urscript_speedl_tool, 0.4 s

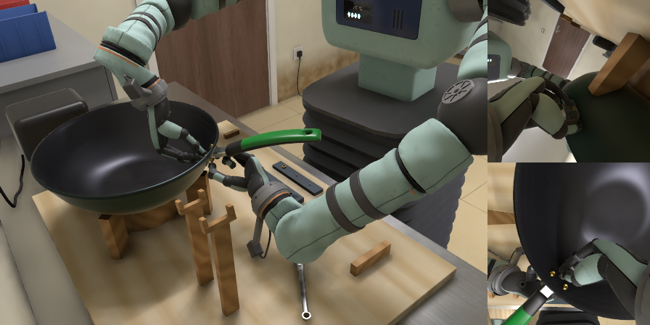R -102 392 620, 86 47 -20, -46 88 7, 0, tips 11 38 103, 18 44 105, 4 44 105. L -85 400 617, -91 -34 23, -28 9 -96, 6, tips 16 -26 91, 15 -53 92, 5 -36 60. Base. Camera 1397, -4 56 83, 100 7 0

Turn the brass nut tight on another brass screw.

speedl(in_tool([0.000, 0.000, 0.000, 0.00, 0.00, 0.00]), a=5) # right
rq_move(255) # right
set_thumb([0.000, 0.000, 0.000]) # right
set_index([0.000, 0.000, 0.000]) # right
set_middle([0.000, 0.000, 0.000]) # right
speedl(in_tool([0.000, 0.000, -0.001, 0.00, 0.01, -0.05]), a=5) # left
rq_move(236) # left
set_thumb([0.000, 0.000, 0.000]) # left
set_index([0.000, 0.000, 0.000]) # left
set_middle([0.000, 0.000, 0.000]) # left
set_base([0.000, 0.000, 0.000])
